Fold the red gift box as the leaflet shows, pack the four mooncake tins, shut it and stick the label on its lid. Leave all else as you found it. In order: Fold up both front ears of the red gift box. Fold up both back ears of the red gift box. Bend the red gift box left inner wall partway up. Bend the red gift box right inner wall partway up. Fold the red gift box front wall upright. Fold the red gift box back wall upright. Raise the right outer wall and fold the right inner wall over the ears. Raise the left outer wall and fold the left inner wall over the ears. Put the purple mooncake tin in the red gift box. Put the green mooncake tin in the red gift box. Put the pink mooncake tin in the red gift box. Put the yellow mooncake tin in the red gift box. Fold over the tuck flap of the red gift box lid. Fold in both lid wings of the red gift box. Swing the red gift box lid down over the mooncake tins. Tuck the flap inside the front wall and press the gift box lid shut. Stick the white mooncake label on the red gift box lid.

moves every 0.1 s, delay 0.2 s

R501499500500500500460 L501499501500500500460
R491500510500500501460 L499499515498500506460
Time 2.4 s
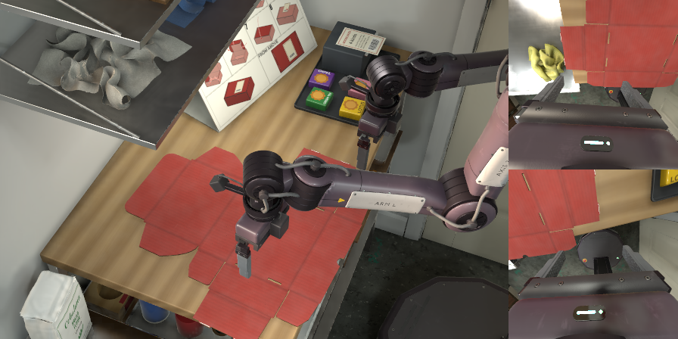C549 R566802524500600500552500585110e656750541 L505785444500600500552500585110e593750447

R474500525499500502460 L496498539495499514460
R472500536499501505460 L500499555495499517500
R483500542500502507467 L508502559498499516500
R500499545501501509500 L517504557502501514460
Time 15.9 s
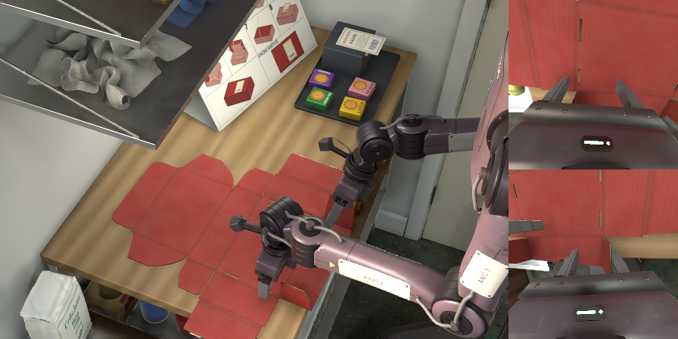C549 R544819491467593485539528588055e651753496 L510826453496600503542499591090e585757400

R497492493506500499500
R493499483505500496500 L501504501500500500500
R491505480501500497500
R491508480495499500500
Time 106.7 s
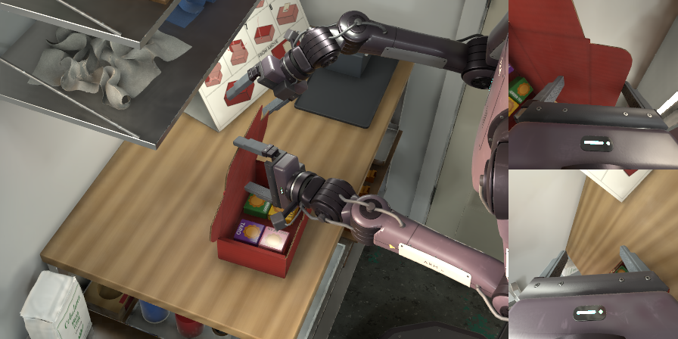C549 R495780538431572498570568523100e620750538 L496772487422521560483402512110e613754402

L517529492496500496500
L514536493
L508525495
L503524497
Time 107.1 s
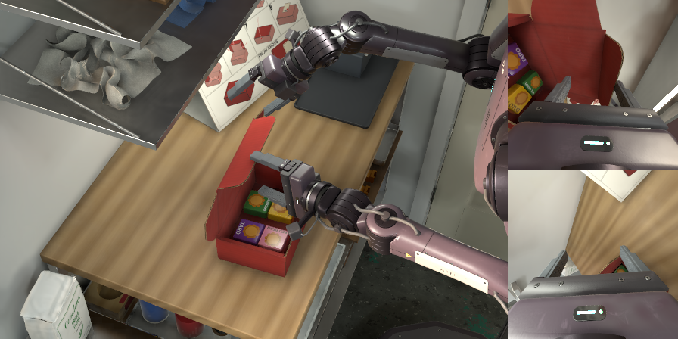C549 R496780538431572498570568523100e620750538 L503780485423522560482403514070e617752399

L498523499
L494522501
L494517501500500499510
L500496497
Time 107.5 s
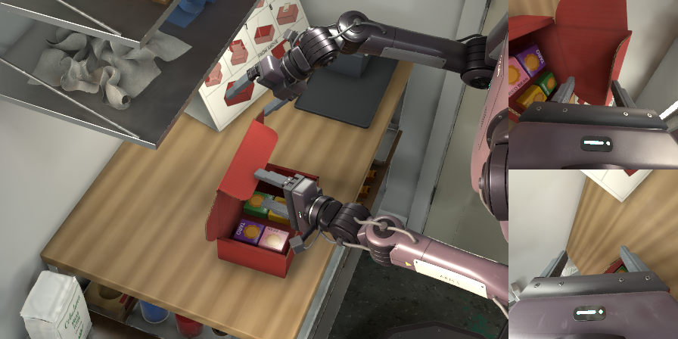C549 R495780538431572498570568523100e620750538 L503789485423523559482403514070e615753400

L506475490499500498500
L506465477496500495500
L502467465494500493519
L497479453494500492500
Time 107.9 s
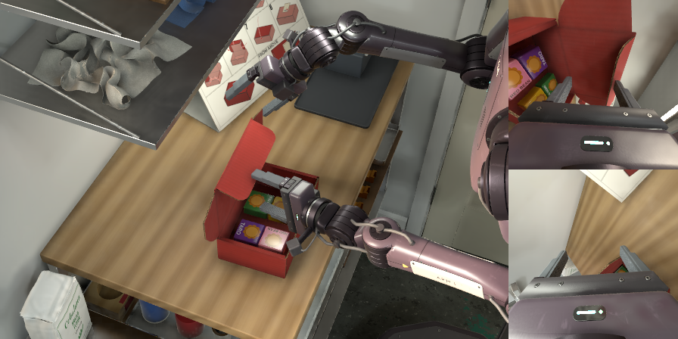C549 R495780538431572498570568523100e620750538 L503785482424525559480403516080e619752397

L492491447493501491500
L477497454488504491500e470506471
L462499467482508490500
L450499480479510489500
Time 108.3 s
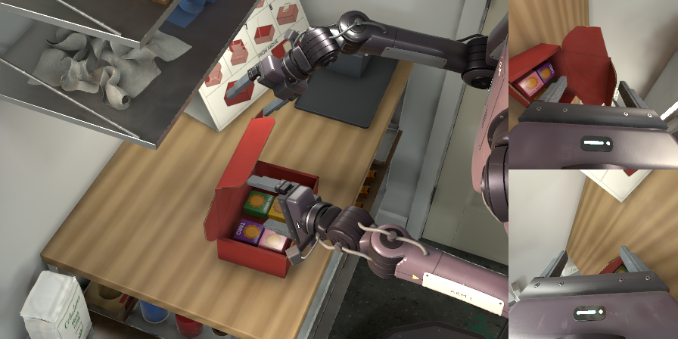C549 R495780538431572498570568523100e620750538 L501777462429542556468409527099e615751384

L447501489478510489500
L455503500483508493500
L467504510491505496500
L478505514496502498500
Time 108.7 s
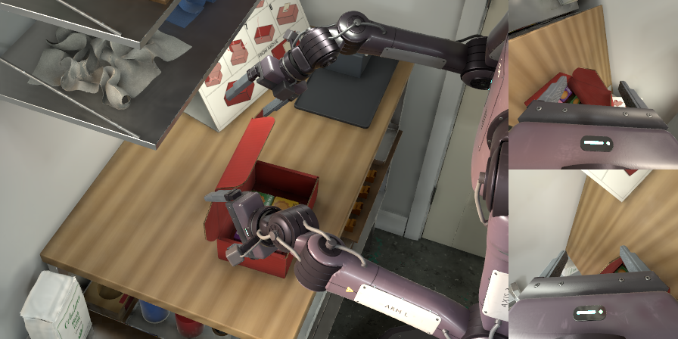C549 R495780537431572498570567523100e620750538 L481777454443566550461426554099e588756385

L485505514
L490505510
L494502506
L498501503
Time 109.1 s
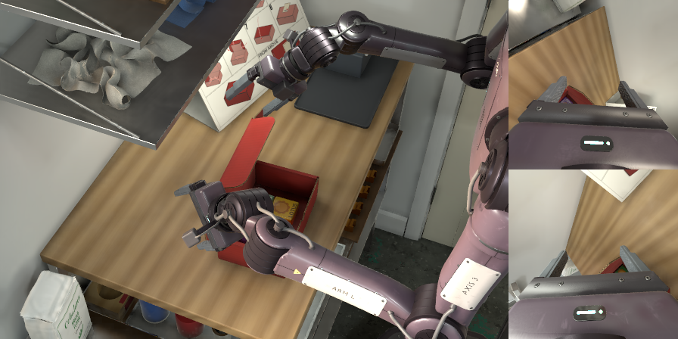C549 R495780538431572498570568523100e620750538 L469780460448572546461432563099e572754392

L500499501
hold
hold
hold
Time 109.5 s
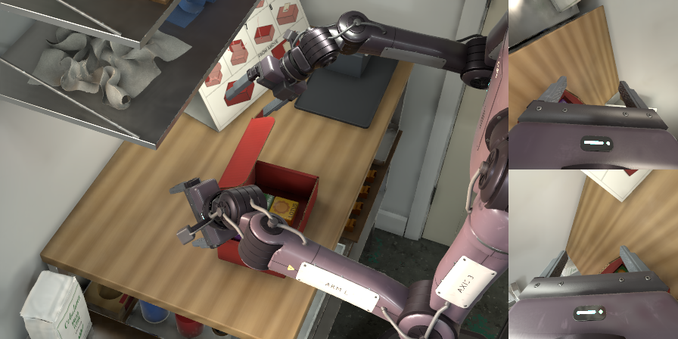C549 R495780538431572498570568523100e620750538 L467781461448572546461432562099e571754392

hold
R499499494 L502500503
R497499489500499500500 L504500507
R499499489 L505499509
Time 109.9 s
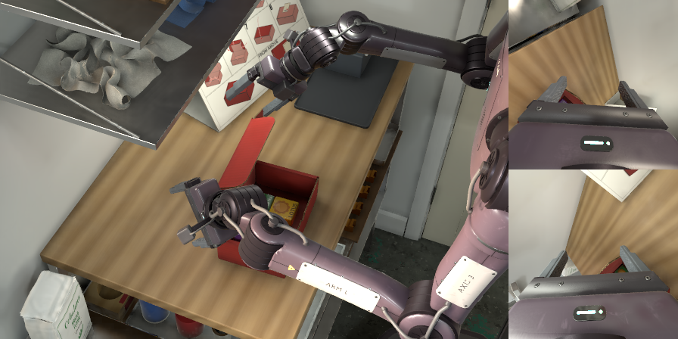C549 R495780537431572498570568523100e620750537 L468781462448572546461432562099e571754392

R503499490 L505499508
R507499491 L508499505
R509499490 L512499506501500500500
R510499488 L514499505
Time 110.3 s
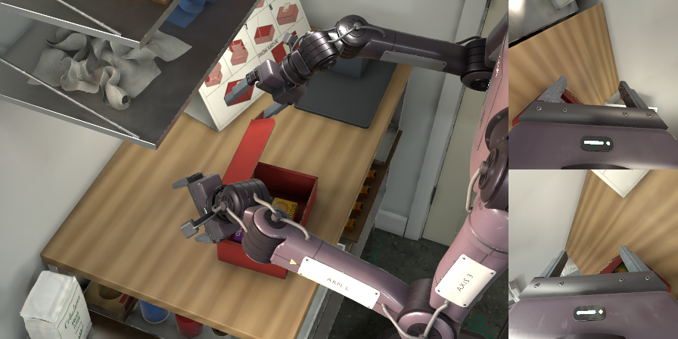C549 R495780534431573498570567524101e620750537 L469781464448572545461433563100e571754393

R511499486498500501485 L516499504
R511500485 L518500503
R511501485 L519500503502500500486e511501493
R509502483 L520501505e511501492
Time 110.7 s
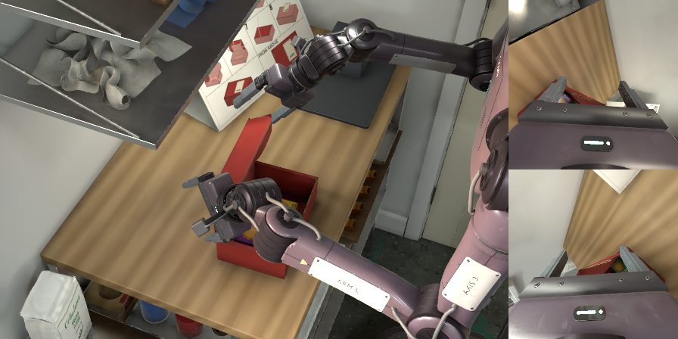C549 R501780530431573499570567525100e625751536 L475781464447572545462433563099e576755390

R506501482499500499500 L520502507501499499500e510501496
R502502482500500497500 L517503511499499497500e503501503
R498504481500499495476 L513504516497500496464
R496507480500499493500 L509506519496500495500
